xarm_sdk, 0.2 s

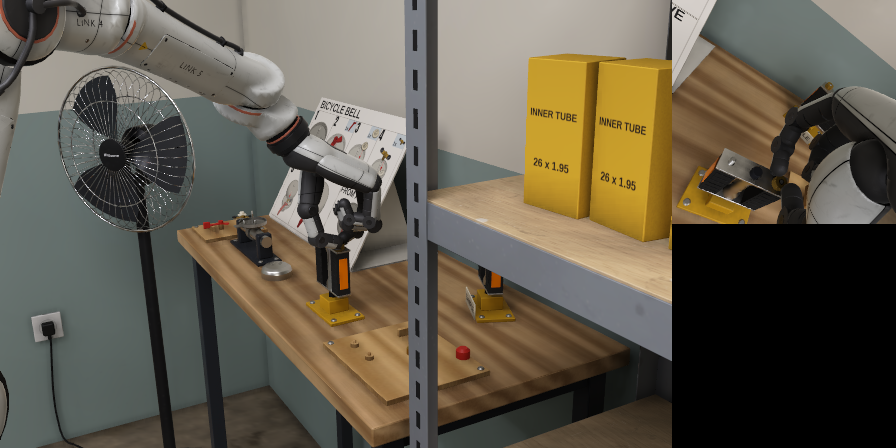R 711 65 120, 0 0 -100, 85 -52 0, 0, tips 14 55 155, 36 76 157, 9 64 105, -14 58 93, -30 56 83. Camera -137 -647 506, 73 62 -30, 64 -77 -4
arm.set_servo_cartesian([710.8, 65.2, 120.4, -179.8, 0.1, 58.4])
arm.set_gripper_position(0)
arm.move_thumb(13.5, 55.2, 155.1)
arm.move_index(35.6, 76.2, 157.2)
arm.move_middle(9.1, 63.7, 104.7)
arm.move_ring(-14.0, 58.2, 93.2)
arm.move_little(-29.9, 56.3, 83.4)

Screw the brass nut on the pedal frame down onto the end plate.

arm.set_servo_cartesian([710.6, 65.2, 119.3, -179.7, 0.1, 58.4])
arm.move_thumb(20.5, 55.2, 153.1)
arm.move_index(30.6, 75.2, 155.2)
arm.move_middle(9.1, 63.7, 104.6)
arm.move_ring(-14.1, 58.2, 93.4)
arm.move_little(-29.5, 56.4, 83.5)
